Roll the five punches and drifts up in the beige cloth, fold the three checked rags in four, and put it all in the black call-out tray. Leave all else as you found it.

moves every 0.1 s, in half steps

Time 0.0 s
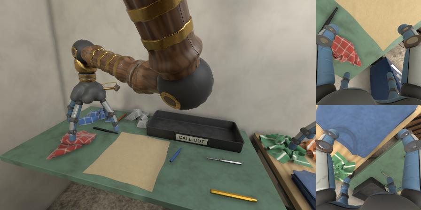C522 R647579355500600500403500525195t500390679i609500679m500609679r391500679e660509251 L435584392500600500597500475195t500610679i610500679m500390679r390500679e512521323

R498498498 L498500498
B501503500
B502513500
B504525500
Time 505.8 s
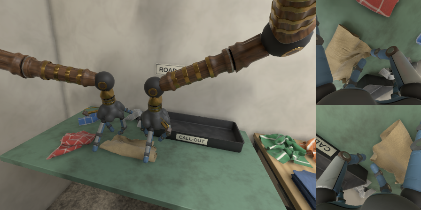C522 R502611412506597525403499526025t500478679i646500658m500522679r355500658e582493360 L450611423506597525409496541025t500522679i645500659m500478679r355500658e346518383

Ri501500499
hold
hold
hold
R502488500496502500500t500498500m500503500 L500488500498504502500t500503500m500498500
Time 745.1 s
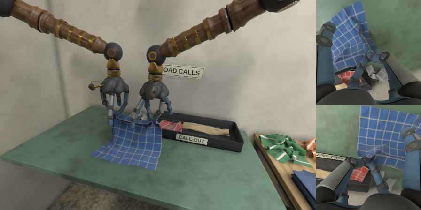C522 R498586415500600499434501575000t500491680i615500677m501510681r384500677e577464369 L450586427500600499400500494000t500509679i616500677m500489679r384500677e356475406

R513514547e483518509 L513514547
R513510545e483512509 L513512545
R512506537e490512505 L510506537
R507502524e490514505 L509500525
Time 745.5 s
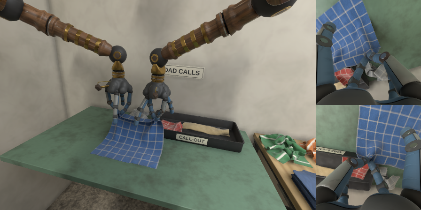C522 R500588424500600499434500575000t500491680i615500677m501510681r384500677e575467370 L453589436500600499400500494000t500509679i616500677m500489679r384500677e360477407

R503498510e496506502 L503496512
hold
R500498496502500500500 L500498496
R500498498
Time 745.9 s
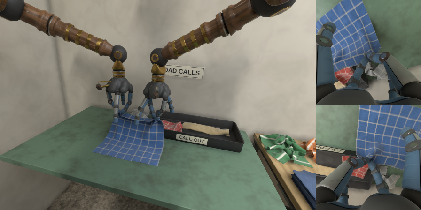C522 R500588425500600500434500575000t500491680i615500677m501510681r384500677e574467370 L453588437500600500400500494000t500509679i616500677m500489679r384500677e361477408

hold
hold
hold
R502506494 L500506494
R503514490 L501512486
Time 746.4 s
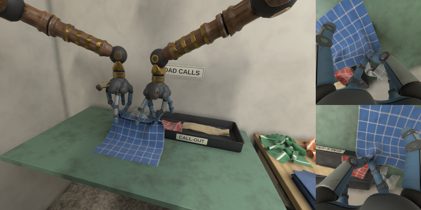C522 R501589425500600500434500575000t500491680i615500677m501510681r384500677e574468370 L453590437500600500400500494000t500509679i616500677m500489679r384500677e361478408

R501518480 L499516474e506508500
R500516470 L496516464502498500500
R496514462 L494512458
R492510456 L492510456
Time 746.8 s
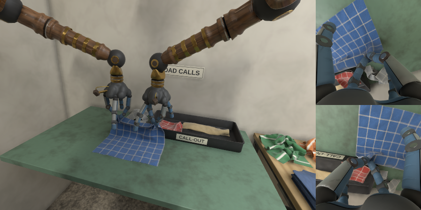C522 R500593420500600500434500575000t500491680i615500677m501510681r384500677e576470369 L452593430500600501400500493000t500509679i616500677m500489679r384500677e360479407

R493506454e506502496 L492508456
R492506456e500500500 L492508456
R492510458498498500500 L492510458500502500500
R490514457498496500500 L490512457
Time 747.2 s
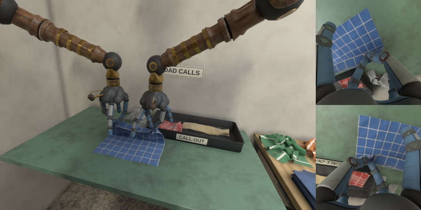C522 R498595409500600500433500574000t500491680i615500677m501510681r384500677e577469368 L450595420500600501400500494000t500509679i616500677m500489679r384500677e356481405

R490518457500494500500 L490516459498502500500e498506498
R490518459500494500500 L492518461500504500500e500508498
R492520460500496500500 L492520460
R492522461500494500500 L492522460500502502500
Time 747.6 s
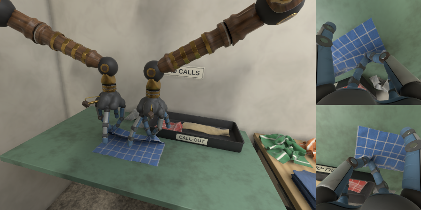C522 R496599402500600500430500572000t500491680i615500677m501510681r384500677e577472368 L448599413500600501400500496000t500509679i616500677m500489679r384500677e354483404

R492524463500490500500e494516502 L492524461498504502500
R492526465500486500500e492514504 L492524465500508500500
R492526465500482500500e492514504 L492526467500510500500
R492526467500478500500e494516502 L492528467500510500500
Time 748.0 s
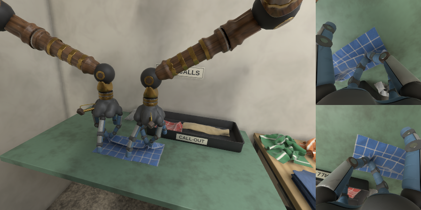C522 R494606393500600500422500562000t500491680i615500677m501510681r384500677e576475368 L446606404500600500400500502000t500509679i616500677m500489679r384500677e354487403

R494528470500478500500e490516503 L494528470500510500500
R495526474500478500500e488512505 L495526474500510500500
R497524480500478500500 L495522480500510500500
R497520484500478502500 L497520484500510500500
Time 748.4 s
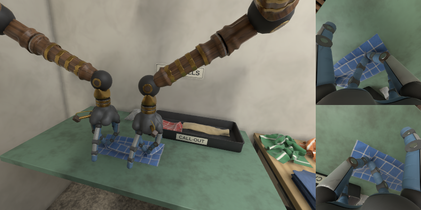C522 R492612389500600500412500548000t500491680i615500677m501510681r384500677e574478369 L445612400500600500400500510000t500509679i616500677m500489679r384500677e354490402

R497518484500478500500 L497518486500510500500
R499516486500478500500 L499516488500510500500
R499514490500478500500 L499514490500510500500
R500512492500478500500e498516498 L499512490500510500500
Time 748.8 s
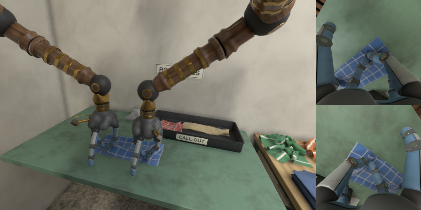C522 R492615386500600500405500532000t500491680i615500677m501510681r384500677e572480370 L444616397500600500402500518000t500509679i616500677m500489679r384500677e355492402

R500510494500484500500e504524492 L500510494500508500500
R500506496500490500500e509522490 L500506496500506500500
Re504514494
R502500498502498500500
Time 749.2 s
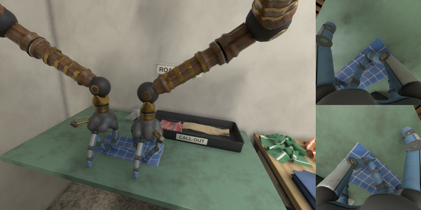C522 R492617386500600500403500525000t500491680i615500677m500510681r384500677e573484368 L444617397500600500402500521000t500509679i616500677m500489679r384500677e355492402

hold
R500498498
L502498498
hold
hold
R500498498 L502498498
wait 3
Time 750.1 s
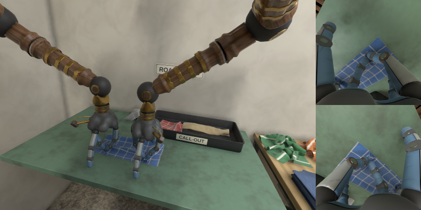C522 R492617386500600501403500525000t500491680i615500677m500510681r384500677e573484368 L444617397500600500402500521000t500509679i616500677m500489679r384500677e355492402

R500502496500498500500 L500502496
R500506494 L500506494
R500508494500498500500 L498508494500502502500
R500506494 L498506496
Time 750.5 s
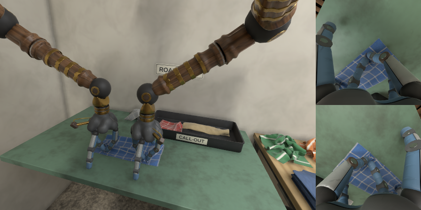C522 R492618386500600500403500524000t500491680i615500677m500510681r384500677e573484368 L444618396500600500402500522000t500509679i616500677m500489679r384500677e356493402

R500506494498498500500 L498506496
R500508494 L500506494
R500504494500498500500 L500504496
R502500496
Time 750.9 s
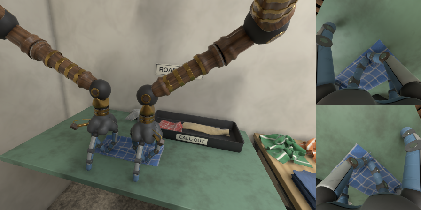C522 R492619385500600500403500523000t500491680i615500677m500510681r384500677e572485368 L444620396500600500403500522000t500509679i616500677m500489679r384500677e356494401

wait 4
L500500498
L498500498
hold
hold
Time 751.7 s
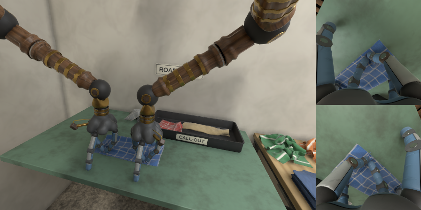C522 R492619385500600500403500522000t500491680i615500677m500510681r384500677e572485368 L443620396500600500402500522000t500508679i616500677m500489679r384500677e356494401

hold
R500500498
R500502498
L500502498
R500502498
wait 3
R502502498
R504502496t500509494i508500496m500486491r493500496 L498500498t500492495i507500496m500513493r492500496
R506502496t500504497i520500489m500493496r480500488 L496500498t500498498i517500491m500505497r480500489
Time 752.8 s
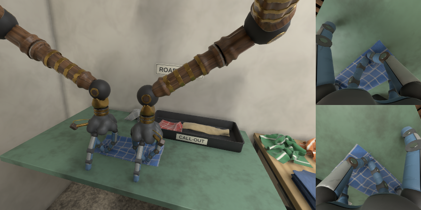C522 R492620385500600500403500522000t500491680i619500675m500510680r381500676e573486368 L443620396500600500402500522000t500509679i619500676m500489679r381500675e356494401

R506502496t500495499i520500489m500504498r479500487 L494500500t500506499i522500487m500497499r479500488
R508502496t500499499i521500486m499500498r484500490 L494500500t500503500i520500487m500499500r484500490
R508502496t500494499i515500489m499506498r487500490 L494500500t500509500i514500490m501493500r485500489
R506500496t500497500m499504500r490500492 L494500500t500504500i510500492m501495500
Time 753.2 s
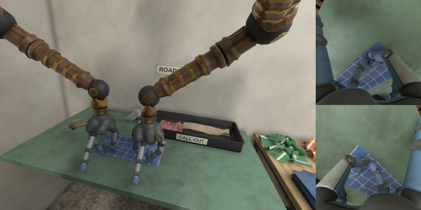C522 R493620385500600500403500522004t500488678i641500662m500512679r362500664e573486368 L442620396500600500403500522007t500513679i641500662m500487679r361500664e355494401

R506500496t500490500m500510499 L494500498t500508500m501490500
R506498496t500495501m500506500 L496500498t500502500m500494500
R506498496t500490501i502500498m500512500 L496500500t500506500m500489500
R506500496t500494500m500505501 L496498500t500503500
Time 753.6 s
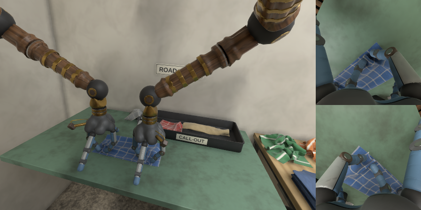C522 R494620384500600500403500522024t500479679i644500659m500523678r355500658e574485367 L441620397500600500402500522024t500521679i646500658m500478678r354500658e354493401

R506500496t500492500m500506501 L494498500t500507500m500488501
R506498496i503500497m500502501 Lm500491501
R506498496t500492500m500505500 L496498498t500506500m500490501
R506500496t500497500 L496500498t500505500m500491500
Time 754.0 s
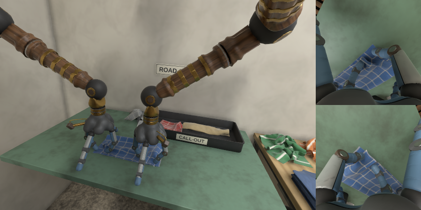C522 R496620384500600500403500522037t500471678i644500660m500527679r355500658e575485367 L439620397500600500402500522041t500527679i646500657m500467678r354500658e353493400

R506500496t500496500m500506500 L496500500t500505500m500492500
R506500496 L496500500m500495501
L496502498t500496499i499500500m500501500r501500501
R502498498m500502501 Lt500491497i496500503m500510497r505500504
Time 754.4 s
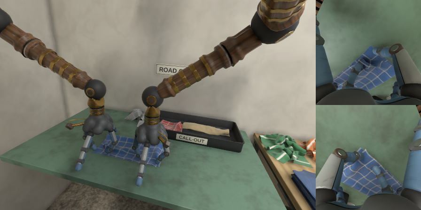C522 R497620384500600500403500522043t500469678i644500660m500531678r355500658e576485366 L439620397500600500403500522046t500529678i645500658m500463678r354500658e352493400

L500502498t500501500i500500499m500500501r500500499
Rm501502501 Li502500499m500501501r499500499
Lm500500502
Lt500503501
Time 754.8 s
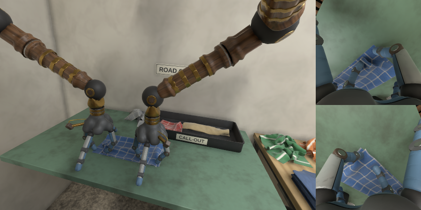C522 R497620384500600500403500522044t500468679i644500660m500532679r355500658e576485366 L439620397500600500403500522043t500530678i646500657m500468677r354500658e352493400

Rm500501500 Lt500499500i499500501m500499501
L500498498t500494498i496500503m500504498r505500504
L500496498t500490496i493500506m500510496r507500506
L500492498t500491496i492500506m500511495r508500506
L502482500t500494498i492500506r508500506
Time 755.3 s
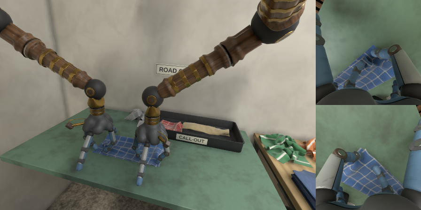C522 R497620384500600500403500522044t500468679i644500660m500532679r355500658e576485366 L439619397500600500403500522027t500522675i641500662m500476674r360500662e352492400

L504476502500502500500t500506504i505500495m500493505r494500495
L510482505500504500500t500504505m500496506
L515488511502504500500t500502503m500501505
Rm500500501 L519494513502504500500t500497501i504500497m500502501
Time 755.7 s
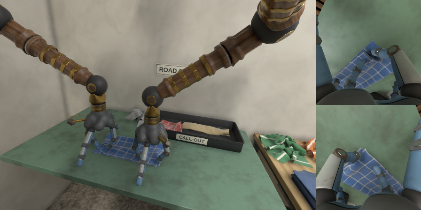C522 R497620384500600500403500522044t500468679i644500660m500532679r355500658e576485366 L440616399500600500403500524032t500525679i644500658m500474679r355500658e353490401

Rm500499500 L519496513500506500500t500496500m500505500
L519498513500508500500t500496499i500500501m500504498r501500500
L519500513500508500500t500498500i500500501m500502500r499500500
L514510507500508500500t500497499i499500501m500504498r500500501
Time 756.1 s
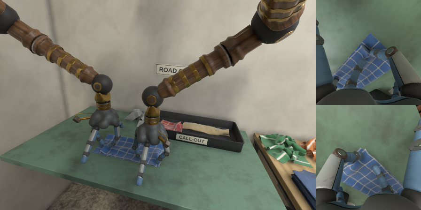C522 R497620384500600500403500522044t500468679i644500660m500532679r355500658e576485366 L445616402500600500404500529023t500521678i647500657m500479678r355500658e357489403

L506518502500508500500t500494497i496500504m500508496r503500503
L502518500t500501501i501500499m500500501r500500501
Rm499500500 L500512498500502500500t500503501
Lt500504502i503500497r496500497
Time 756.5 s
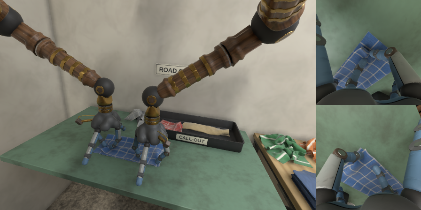C522 R497620384500600500403500522044t500468679i644500660m500531679r355500658e576485366 L445619403499600500406500533019t500520678i645500659m500481678r356500660e359491404

L502500498502502500500i501500499
hold
L502498498500500500500
Rm500501500 L500498498
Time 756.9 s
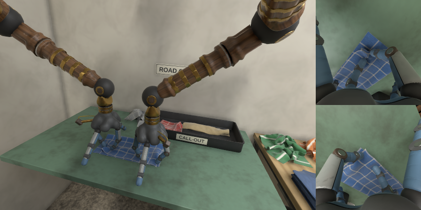C522 R497620384500600500403500522044t500468679i644500660m500532679r355500658e576485366 L446620403499600500406499534022t500521679i646500657m500479679r355500658e359491404

hold
hold
L500500498
L500502498
Rm501500500
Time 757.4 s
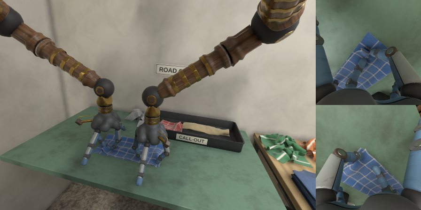C522 R497620384500600500403500522044t500468679i644500660m500532679r355500658e576485366 L445620403500600500406499534022t500521679i646500657m500479679r355500658e359491404

L502502498
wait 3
Lt500503500m500496500
L498500498
L496500500t500504500m500495500
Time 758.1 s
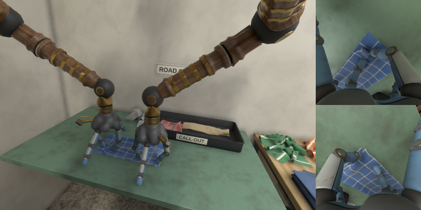C522 R497620384500600500403500522044t500468679i644500660m500532679r355500658e576485366 L445620403499600500406499534025t500522678i646500657m500478678r355500658e359492404

Rm499500500 L494500500t500506501m500494501
L494502500t500506501m500493501
L494502500t500508501m500492501
L494500500t500508501m500492501
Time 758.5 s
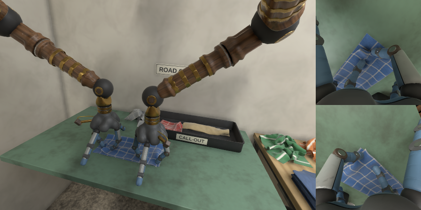C522 R497620384500600500403500522044t500468679i644500660m500532679r355500658e576485366 L444620403500600500406500534034t500526678i646500657m500473678r355500658e358491403

L494500500t500509501m500491501
L494502502t500509501m500491501
L492502502t500509501m500491501
Rm501500500 L492502500t500510502m500490501
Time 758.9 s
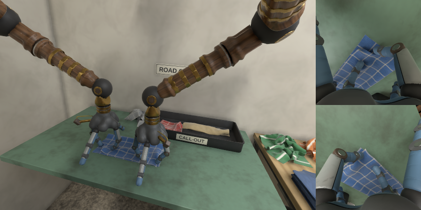C522 R497620384500600500403500522044t500468679i644500660m500532679r355500658e576485366 L443620404500600500406500534047t500533678i646500657m500467678r355500658e357491403

L494502500
L494502500t500499500i499500501m500502499
Lt500493498i495500505m500511497r503500502
Lt500489496i493500506m500518494r507500506
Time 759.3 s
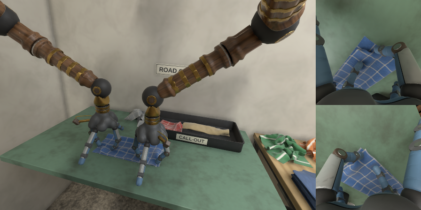C522 R497620384500600500403500522044t500468679i644500660m500532679r355500658e576485366 L442620404499600500406499534051t500535678i645500658m500464677r356500659e356491403

L498500498i492500506r510500508
L500498498t500495498i490500508m500509497r508500506
Lt500508504i510500491m500489505r490500491
Rm499500500
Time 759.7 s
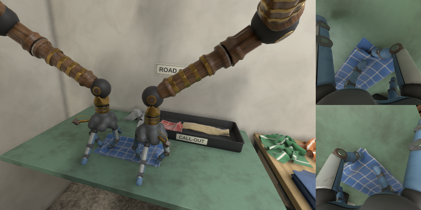C522 R497620384500600500403500522044t500468679i644500660m500532679r355500658e576485366 L442620404500600500406499534028t500526674i633500668m500478673r369500669e356491403

Li512500490
Lt500505502i505500496r491500492
Li504500496m500497501r495500496
Lt500504502i502500498r495500496
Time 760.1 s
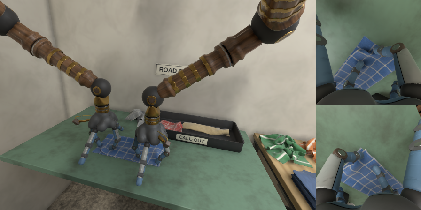C522 R497620384500600500403500522044t500468679i644500660m500532679r355500658e576485366 L442620404500600500406499534047t500533678i645500659m500466678r356500660e356491403

Lt500504502m500497501r497500497
Lt500504502r499500499
R500500498 Lt500504502m500497502r499500499
R500500494 L498502494t500505502
R499502490 L497502490
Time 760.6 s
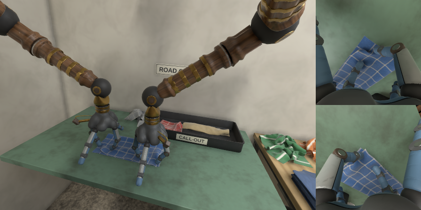C522 R497620383500600500403500522044t500468679i644500660m499532679r355500658e576485366 L442620404499600500406499534049t500534679i646500657m500465679r355500659e356491403

R497502484m501500500 L495502484m500497501
R495500480 L495502480
R495502478 L495502478
R495502478 L495502478
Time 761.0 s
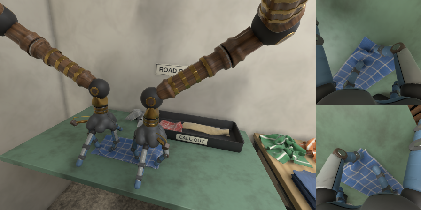C522 R496620381500600500403500522043t500468678i644500660m499531678r355500658e577486366 L441620401499600501406499534051t500536679i646500657m499465679r355500659e355491402

R497500478t500500501m501501501 L495502478
R497502480 L495502478
R497502480 L495502480
R497502480m502501501 L495502480m501498501
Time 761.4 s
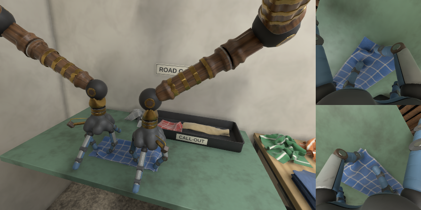C522 R495620376500600500403500522043t500469679i644500660m499531678r355500658e577487365 L440620397499600501406499534052t500536679i646500657m499465679r355500659e354492401

R497502484t500499500 L497502482
R499502488t500498500m502501501 L497502488t500502500
R500502492
L500502496m501498500
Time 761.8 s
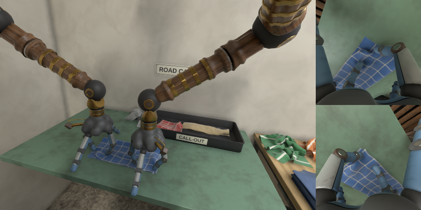C522 R494620374500600500403500522043t500469679i644500660m500531679r355500658e577488365 L439620395500600501406499534052t500536679i646500657m500464679r355500659e353492400

hold
Lt500501501
Rm501502502
R502498496t500499501 L500498496t500500501
R502490496 L500488496
R502476496 L500472498m500500501
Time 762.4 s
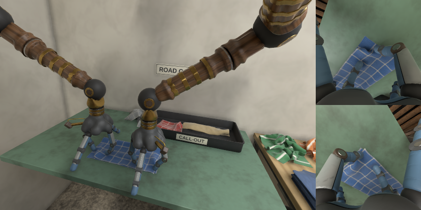C522 R494619374500600500403500522046t500467680i644500660m501533680r355500658e578488365 L439618395499600500406499534054t500537680i646500657m501463679r355500659e352492400

R502454498t500501499m500500499 L500458498t500499500m499501500
R502440500500502500500t500499499m499502498e512456503 L502452498t500494499m499504500r499500499
R508438506500510500500t500498500e516456499 L502456498500498500500t500493499m500507499
R517442513500516500500t500498500e525460491 L504462498500496500500
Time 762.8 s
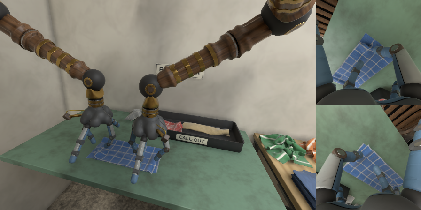C522 R495606375500600500404500527048t500466679i644500660m500534679r355500658e581479365 L439609395500600501406500533044t500531679i646500657m500467679r356500660e350486401

R525448521500516500500e529460488 L508470500t500497499i499500501m500505498
R530452528500514500500e529460486 L510476499500498500500t500499500i500501500m500501500r498500498
R534456534500514500500e527460485 L510480499500498500500i500500499m500501500r497500497
R536460534500514500500 L510480501500496500500i500500499m500500501
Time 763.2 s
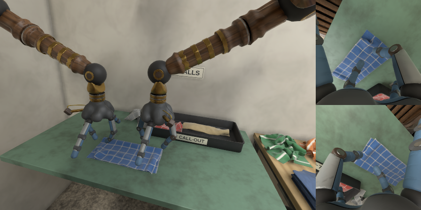C522 R502596382500600500408500538049t500466679i644500660m500534679r355500658e587470361 L441604395500600500405500531040t500529679i645500658m500470678r357500660e350483402

R534462536500512500500 L510482501t500501500
R536466540500512500500 L510486499500498500500i501500500r496500496
R536472544500514500500 L512488501500498500500i500500501
R535478546500516500500e508484492 L514492501500498500500i500500501
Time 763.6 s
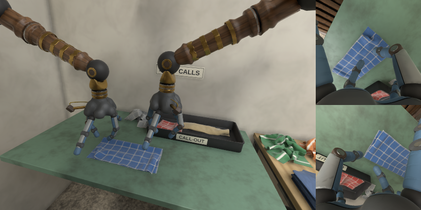C522 R510589392500600500412500548049t500466679i644500660m500535679r355500658e592465358 L444601396500600500404500529040t500530679i647500657m500470679r357500660e352482403

R533484552500520500500e504490496 L512496499500498500500
R531490554500524500500e502496498 L512498499500498500500
R529494554500526500500 L512500499500498500500
R529494556502524500500 L512500499500498500500
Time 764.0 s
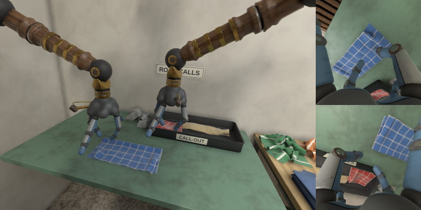C522 R517587404500600499422500563049t500466679i644500660m500535679r355500658e593463357 L446601396500600500404500528040t500530679i645500658m500470679r357500660e354483404

R529494556502522500500 L510498499
R527494556500522498500e492506508 L510498499500498500500
R525494555500520498500e487504511 L512498499
R525496557502520500500e489510509 L512500499
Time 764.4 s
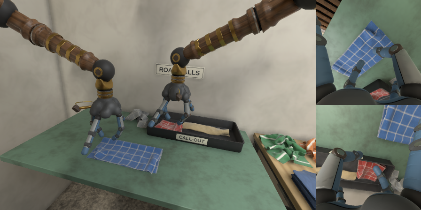C522 R523586417500600499433501575049t500466679i644500660m500535679r355500658e592464358 L449600396500600500404500526040t500530679i645500658m500470679r357500660e356484404

R525496557502520500500e487514511 L510500499e512502505
R523496557502518500500e483514513 L510498499500498500500e512498505
R523496557502518500500e479514517 L512498499e512500505
R521500553502516498500 L510500497e508508502
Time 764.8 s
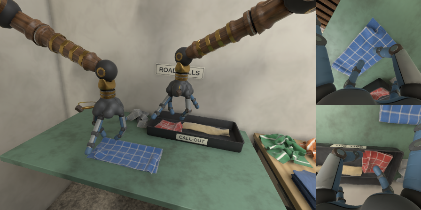C522 R528586430500600499445500584049t500466679i644500660m500535679r355500658e589466360 L451601396500600500403500526040t500530679i645500658m500470679r357500660e358484405

R516498541502512498500 L508498498e510506503
R511498525500508500500 Le506502502
R505498510 L502498496
hold
